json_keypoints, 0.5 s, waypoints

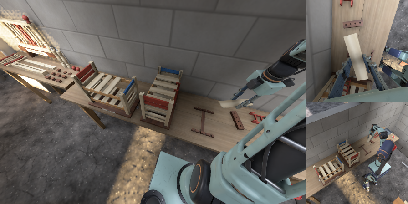R 470 -153 273, 10 4 -99, -90 -43 -10, 43. Base. Camera -11 161 715, 57 21 -80, 35 -94 0
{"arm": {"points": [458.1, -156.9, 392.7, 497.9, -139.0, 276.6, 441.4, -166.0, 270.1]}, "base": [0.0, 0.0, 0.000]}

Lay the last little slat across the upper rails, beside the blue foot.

{"arm": {"points": [476.8, 37.0, 405.7, 498.5, 68.1, 288.8, 467.9, 24.8, 283.7]}, "base": [0.0, 0.1, 0.000]}
